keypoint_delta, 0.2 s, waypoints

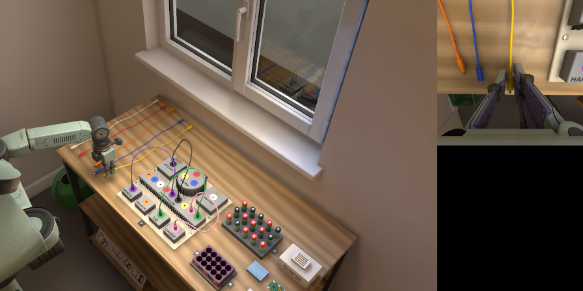R -399 1333 1136, 1 100 1, 71 0 -70, 12. Base. Camera 2170, 3 71 70, 100 -4 0

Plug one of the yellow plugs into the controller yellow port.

R527354464528496525523496533 B500500500
